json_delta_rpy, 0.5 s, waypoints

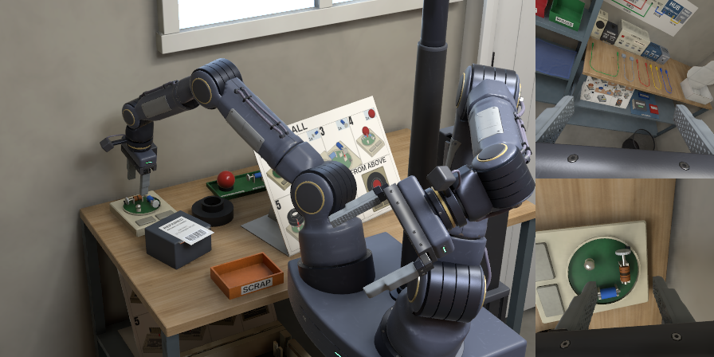R 262 -786 90, 2 -22 -97, 9 -97 22, 61. L 347 332 520, 84 -29 -45, -10 -91 40, 110. Base. Camera 943 1181 1172, -42 -78 -46, -88 48 0

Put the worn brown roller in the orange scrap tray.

{"right": {"position": {"x": 1.2, "y": -10.0, "z": -43.3}, "rotation": {"roll": -0.1, "pitch": -0.2, "yaw": -0.2}, "grip": 0.21}, "left": {"position": {"x": -0.1, "y": -0.2, "z": 0.0}}}
